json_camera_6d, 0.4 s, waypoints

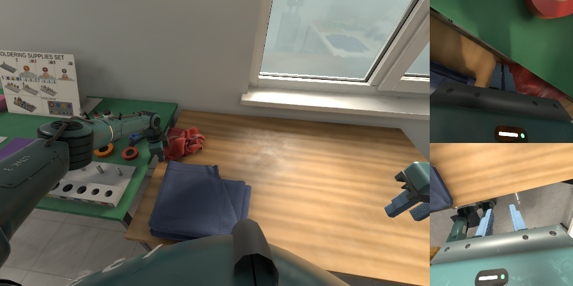R 371 134 362, 1 70 71, 99 11 -11, 36. L -228 64 802, 1 69 72, -21 -70 68, 4. Base. Head 9 46. Camera 1395, 0 -70 -72
{"right": {"position": [0.371, 0.134, 0.362], "rotation": [0.155, -0.705, 0.692, 0.988, 0.106, -0.113], "gripper": 0.036}, "left": {"position": [-0.228, 0.064, 0.802], "rotation": [-0.979, 0.158, -0.133, -0.206, -0.704, 0.680], "gripper": 0.004}, "base": [0.000, 0.000, 0.000], "head": [0.151, 0.800]}

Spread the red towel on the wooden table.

{"right": {"position": [0.371, 0.134, 0.363], "rotation": [0.155, -0.704, 0.693, 0.988, 0.105, -0.113], "gripper": 0.036}, "left": {"position": [-0.221, 0.039, 0.780], "rotation": [-0.979, 0.150, -0.140, -0.206, -0.699, 0.685], "gripper": 0.000}, "base": [0.000, 0.000, 0.000], "head": [0.149, 0.800]}
